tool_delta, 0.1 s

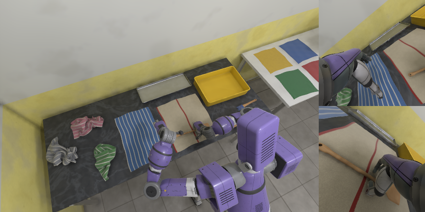R 291 1307 507, 0 100 0, -30 0 95, 17, tips 17 24 107, 17 70 108, 6 43 74, -10 41 65. L 18 1049 400, 0 100 0, 39 0 -92, 96, tips 15 12 123, 21 -106 124, 4 -106 125, -12 -107 122. Base. Camera 1308, 0 87 49, 100 0 0

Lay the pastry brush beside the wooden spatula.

R499501491500500500503t499497500i499503500m500500500r500500500 B500500500
